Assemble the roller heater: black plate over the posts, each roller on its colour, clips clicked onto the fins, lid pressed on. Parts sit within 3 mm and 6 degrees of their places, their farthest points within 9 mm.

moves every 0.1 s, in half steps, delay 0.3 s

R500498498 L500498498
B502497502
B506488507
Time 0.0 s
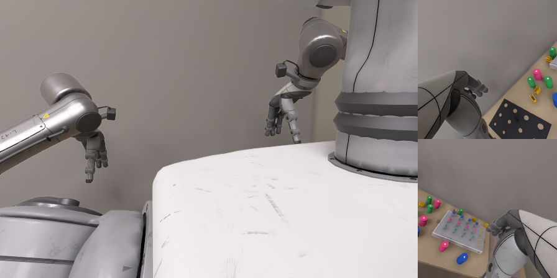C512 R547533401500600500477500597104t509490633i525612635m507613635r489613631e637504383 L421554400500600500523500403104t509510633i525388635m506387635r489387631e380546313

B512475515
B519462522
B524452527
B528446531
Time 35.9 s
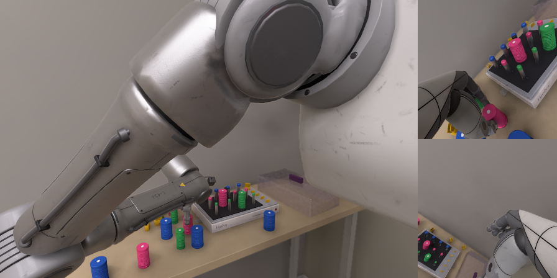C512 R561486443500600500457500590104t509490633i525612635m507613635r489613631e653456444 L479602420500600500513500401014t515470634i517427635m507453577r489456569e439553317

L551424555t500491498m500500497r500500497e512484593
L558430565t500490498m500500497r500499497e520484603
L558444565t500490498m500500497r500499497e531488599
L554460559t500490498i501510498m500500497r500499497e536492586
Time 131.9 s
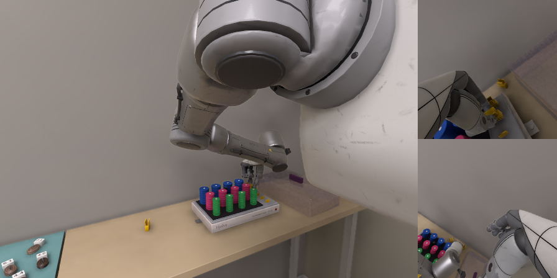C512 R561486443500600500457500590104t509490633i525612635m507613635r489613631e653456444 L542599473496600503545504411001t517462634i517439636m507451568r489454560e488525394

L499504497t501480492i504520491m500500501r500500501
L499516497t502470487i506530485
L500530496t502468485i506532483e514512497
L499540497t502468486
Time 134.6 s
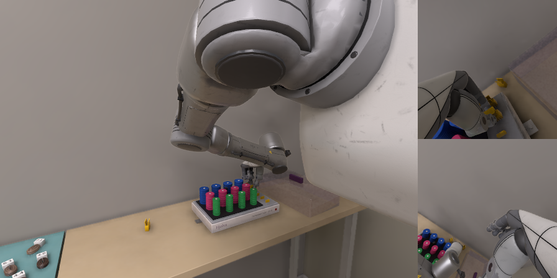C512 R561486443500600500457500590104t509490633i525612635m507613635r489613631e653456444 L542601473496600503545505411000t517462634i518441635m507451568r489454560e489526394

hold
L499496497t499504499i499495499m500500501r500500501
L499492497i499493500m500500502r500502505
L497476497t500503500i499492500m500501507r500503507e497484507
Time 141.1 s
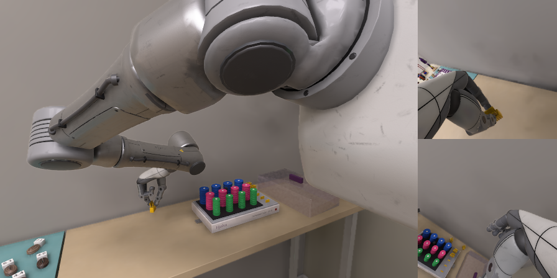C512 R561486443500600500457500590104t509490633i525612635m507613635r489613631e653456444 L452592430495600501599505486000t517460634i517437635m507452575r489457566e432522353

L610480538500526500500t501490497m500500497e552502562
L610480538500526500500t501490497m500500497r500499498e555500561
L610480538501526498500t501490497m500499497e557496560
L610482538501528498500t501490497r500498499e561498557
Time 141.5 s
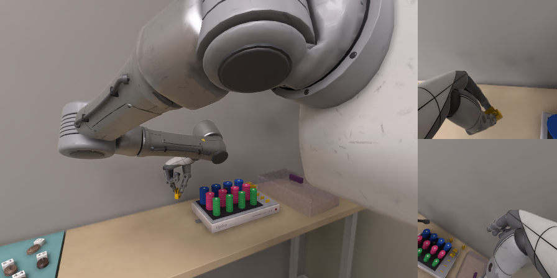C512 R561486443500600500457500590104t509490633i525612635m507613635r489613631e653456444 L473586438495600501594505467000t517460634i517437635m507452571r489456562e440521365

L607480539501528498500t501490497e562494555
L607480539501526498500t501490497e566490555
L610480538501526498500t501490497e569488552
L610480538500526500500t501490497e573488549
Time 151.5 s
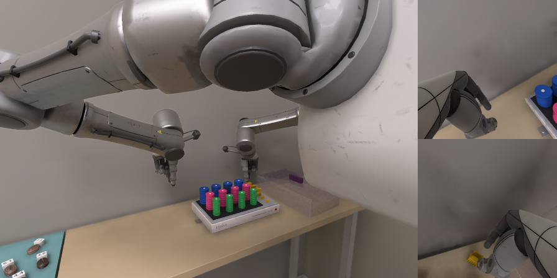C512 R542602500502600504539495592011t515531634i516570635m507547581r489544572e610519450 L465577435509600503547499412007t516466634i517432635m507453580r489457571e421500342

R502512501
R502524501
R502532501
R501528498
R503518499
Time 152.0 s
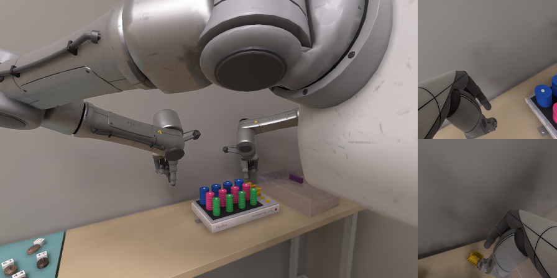C512 R542603500502600504539495592011t515531634i516570635m507547581r489544572e609520449 L465577435509600503547499412007t516466634i517432635m507453580r489457571e421500342

R503508497
hold
Rr500499500
R501498498
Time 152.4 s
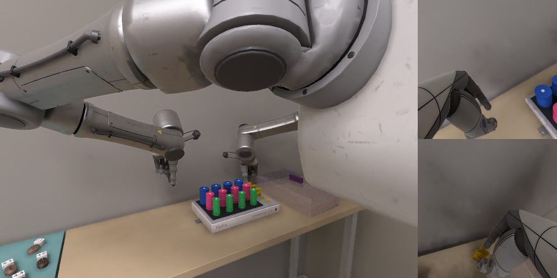C512 R542608500502600504539496592012t515531634i516570635m507547581r489544572e607522448 L465577435509600503547499412007t516466634i517432635m507453580r489457571e421500342

Rt500502500i500499500
R501500498t501505500i501496500
hold
R503500499t501504500i501496500
Rt501504500i500496500
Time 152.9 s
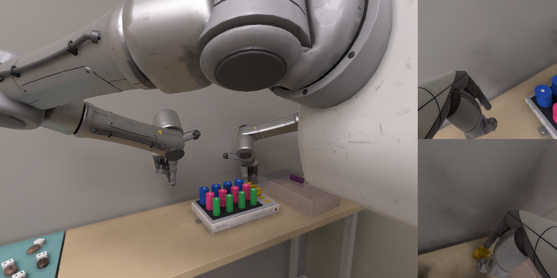C512 R542609500502600504539495592011t515531634i516569635m507547581r489543572e607523448 L465577435509600503547499412007t516466634i517432635m507453580r489457571e421500342

Rt501504500i500496500
R501496498t501504500i500496500
R501488498t500501500i500499500
R501478498500496500500t500505498i501495498m500500498r500501498
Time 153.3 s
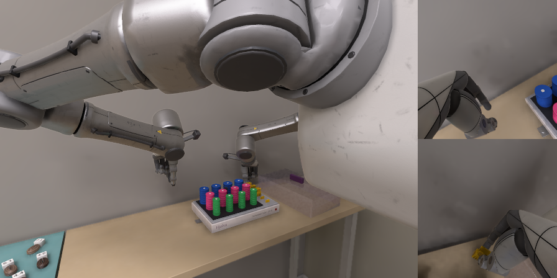C512 R542609500502600504539495592003t516537634i517564635m507547580r489543572e607523448 L465577435509600503547499412007t516466634i517432635m507453580r489457571e421500342

R502456494500486500500t501509497i502490497m500500496r500500497
R504438491500478500500t501511496i502489496r500500497
R506428479500470500500t501511497m500500497r500500497
R511430463500464500500t501511497m500500497r500500497e559462513
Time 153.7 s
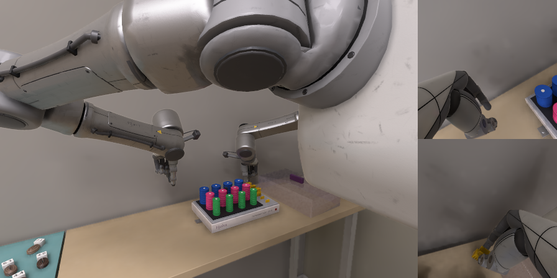C512 R542607500502600504537495593001t516538634i517563635m507547580r489544571e608522448 L465577435509600503547499412007t516466634i517432635m507453580r489457571e421500342

R514442445498462499500t501511497m500500497r500500497
R516454429497462501500t501511497m500500497r500500497
R516468414497462501500t501511497m500500497r500501497
R519480402500460500500t501510497m500500497r500501497
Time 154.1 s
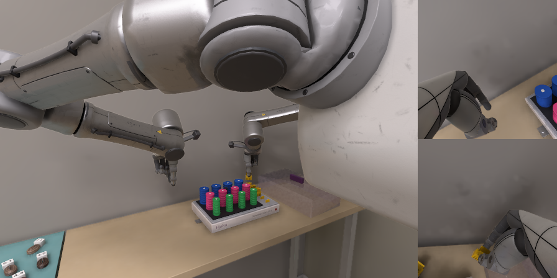C512 R543593495501600505516495599000t517539634i518562635m507547575r489543567e618513452 L466577435509600503547499412007t516466634i517432635m507453580r489457571e421500342

R518488397500460500500t501510497m500500497r500501497
R519494400498462499500
R518506408498464499500t501510497m500500497r500501498
R516516424498464499500
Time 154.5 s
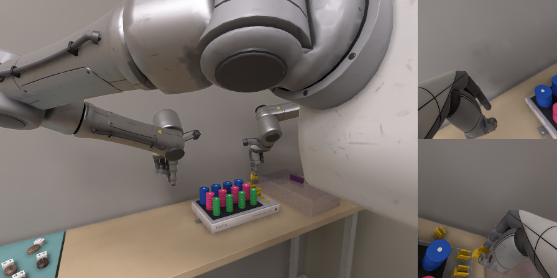C512 R546587477499600506488494599000t517539634i518562635m507547571r489544563e631508452 L466577435509600503547499412007t516466634i517432635m507453580r489457571e421500342

R510524450498472499500
R505522476497482501500t501510497m500501499r500501499
R503516493
hold
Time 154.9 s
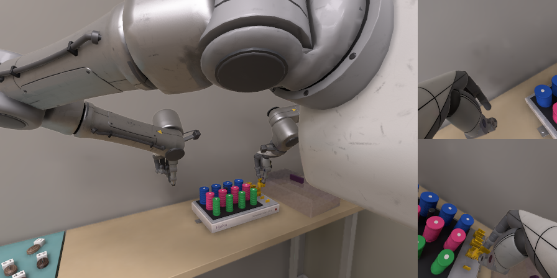C512 R550589460498600505464495593000t517539634i518562635m507548568r489545561e639506451 L466577435509600503547499412007t516466634i517432635m507453580r489457571e421500342

R501498498500500500500 L501498498
hold
R501500498
R501508498503500499500
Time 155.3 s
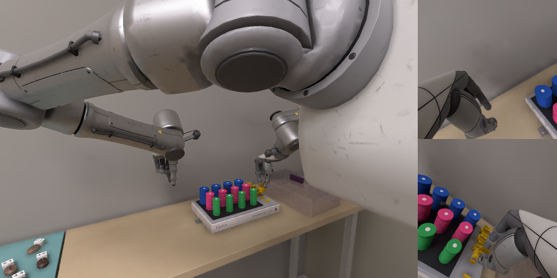C512 R550592459498600504459496591000t517539634i518562635m507548568r489546560e641507450 L466577435509600503547499412007t516466634i517432635m507453580r489457571e421500342

R501518498
R501526498504502500500
R503528499
R503524497
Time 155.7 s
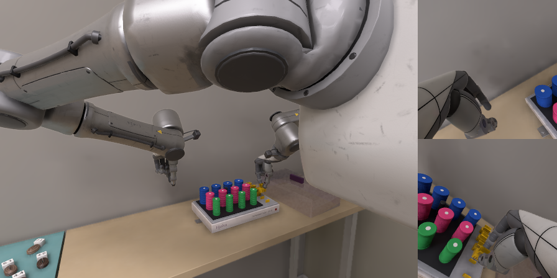C512 R550593459498600505459495591000t517539634i518562635m507549568r489546560e641508450 L466577435509600503547499412007t516466634i517432635m507453580r489457571e421500342

R503518499
R501510498
hold
hold
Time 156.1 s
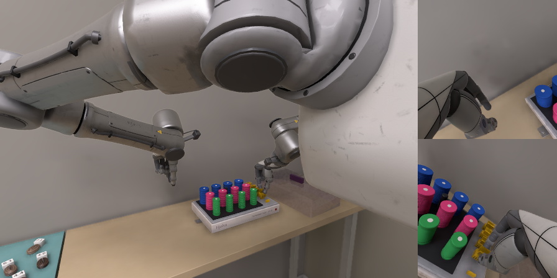C512 R550598459498600506460494591000t517539634i518562635m507549568r489546560e640512449 L465577435509600503547499412007t516466634i517432635m507453580r489457571e421500342

hold
R501512498t502518493i502482493m500500501r500500501
R501524498t504529487i505472487
R501534498t504530486i506470485
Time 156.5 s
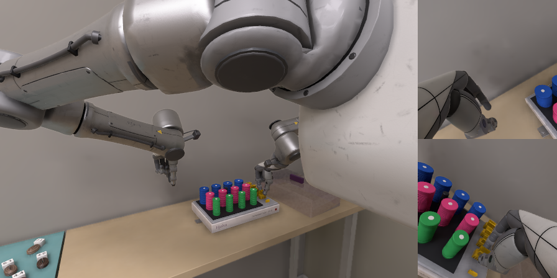C512 R550599459498600506460494591000t517539634i518562635m507549568r489546560e639513449 L465577435509600503547499412007t516466634i517432635m507453580r489457571e421500342

R501542498t504530486i506472486
R503542499t503529487m500500499
R503538499t503529487
R503526499t503529487i506472486
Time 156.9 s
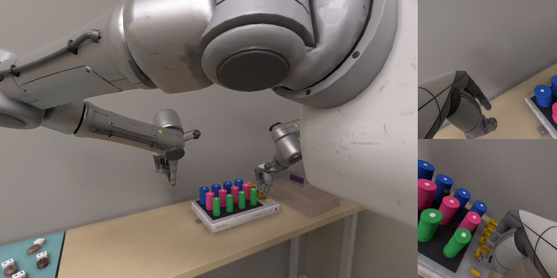C512 R550601459498600507460492591000t517540633i517560634m507548568r489546561e639514449 L466576434509600504547499412007t516466634i517432635m507453580r489457571e421500342

R503510499t503529487
R503500499t503529487
R501492498t503529487
R502492496t503530486r500500499
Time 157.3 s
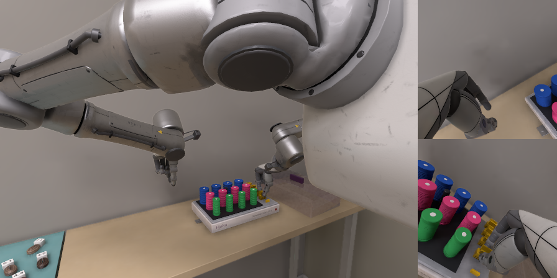C512 R550601459497600508460492591000t517541633i517560634m507548568r489546561e639515449 L466577435509600503547499412007t516466634i517432635m507453580r489457571e421501342

R502492496t503530486
Rt504530486
Rt504530487
Rt502523491i504478490
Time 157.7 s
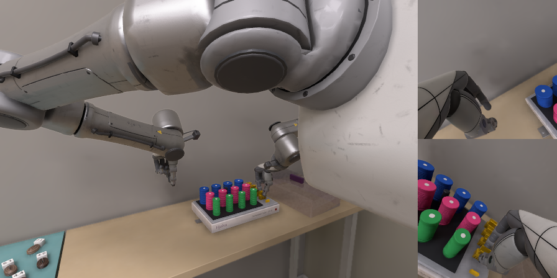C512 R550601459498600506460493591000t517540634i517561635m507548568r489546560e639514449 L465577435509600503547499412007t516466634i517432635m507453580r489457571e421501342

R501496498t500508497i501492497
R501498498t500499500i499500500
Ri499501500
hold
Rt500500499i500501500
Rt500498499i500503499
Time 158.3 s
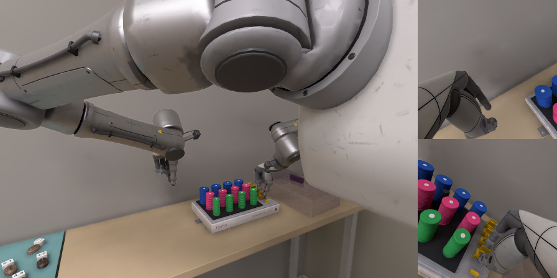C512 R550601459498600506460493591000t517539634i517562635m507548567r489546560e639514449 L466577435509600503547499412007t516466634i517432635m507453580r489457571e421500342

R501494498t499497499i499503499
R501484498i499504500
R499464502500506500500t500499500
R496444505500514500500
R480426518500526500500t500499501m500500502r500498505
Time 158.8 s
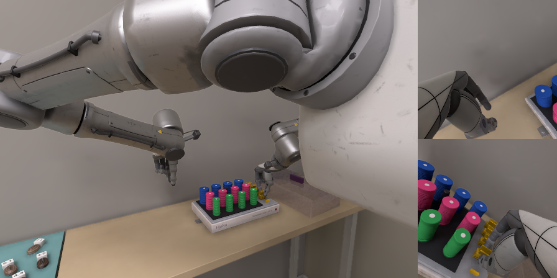C512 R550600459498600506460494591004t516536633i517564634m507548567r489546560e639514449 L466577435509600503547499412007t516466634i517432635m507453580r489457571e421500342

R459418533498532499500m500499508r500497507
R436432552498534499500m500499506r500497507
R419456566498534499500m500497506r500499506
R411480574500532500500m499498504r500500505
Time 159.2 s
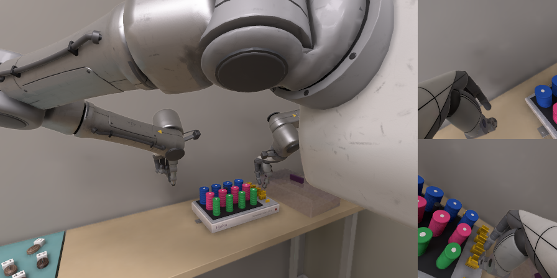C512 R548590461499600507469493595006t516535633i517567635m507548568r489546561e637509451 L466577435509600503547499412007t516466634i517432635m507453580r489457571e421500342

R411496576500532500500m499499504e387522497
R419526571500534500500
R430554560501538503500m500501502
R456580538503534503500m500501502
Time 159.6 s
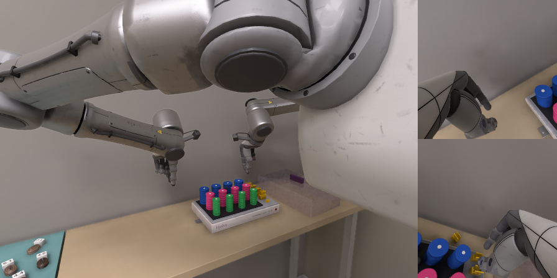C512 R533581473500600505492495600006t516534634i517567635m507545576r489543569e619507453 L465577435509600503547499412007t516466634i517432635m507453580r489457571e421500342

R480590518504530502500
R496576505502520501500e447532476
R502550501502512501500m500501501e463516485
R504522500502506501500
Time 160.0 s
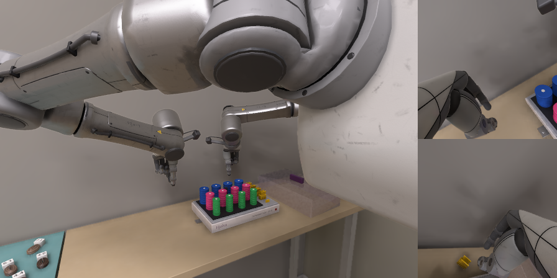C512 R519590486501600503517497599006t516534634i517567635m507546578r489543571e598515450 L465577435509600503547499412007t516466634i517432635m507453580r489457571e421500342

R505508498
R504500500
hold
hold
